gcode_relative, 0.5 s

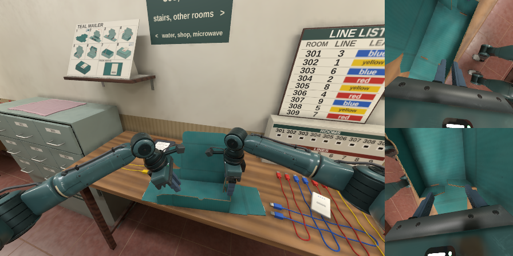R 509 -144 893, 3 -1 -100, 99 -11 3, 75. L 471 54 923, 9 -42 -90, -100 -7 -7, 15. Base. Head 0 27. Camera 119 0 1335, 89 0 -45, 0 -100 0

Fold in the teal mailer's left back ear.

T1 G91 G1 X0.0 Y0.0 Z0.0 A0.0 B0.0 C0.0 S75.2
T2 G91 G1 X33.5 Y65.3 Z-0.3 A-4.0 B-12.9 C15.3 S16.0
